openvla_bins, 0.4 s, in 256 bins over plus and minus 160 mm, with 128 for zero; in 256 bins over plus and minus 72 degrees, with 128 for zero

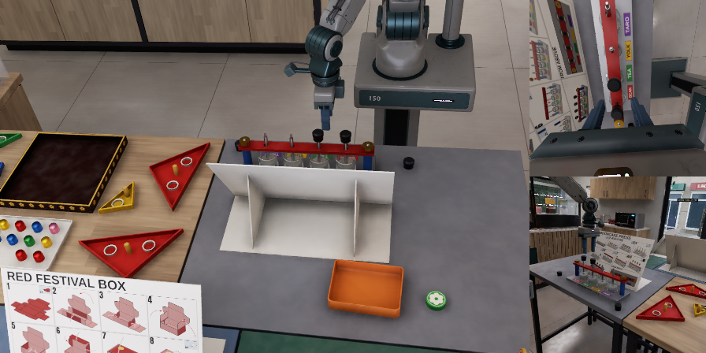R 160 -149 1581, 10 71 70, 17 -70 69, 46. Base. Camera 1202, -10 -71 -69

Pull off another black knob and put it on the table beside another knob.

113 136 136 128 128 128 108 128 128 128
